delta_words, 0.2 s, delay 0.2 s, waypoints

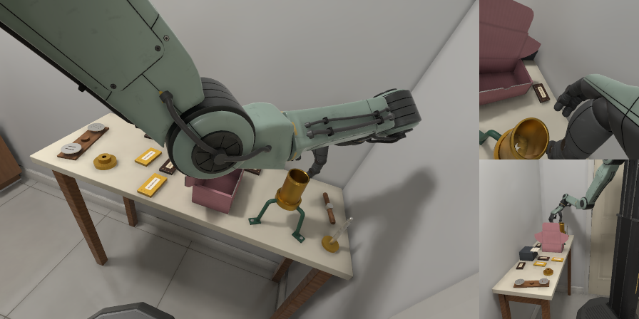R 247 360 468, 0 100 0, -30 0 95, 56, tips 15 21 148, 31 96 150, 8 96 149, -13 49 79. Base. Camera 555, 11 62 78, 98 -18 0

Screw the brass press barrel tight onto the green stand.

R left 19 down 2 near 47 ccw 11 close 1t504499500i500495500m500496500r500500499 B500500500
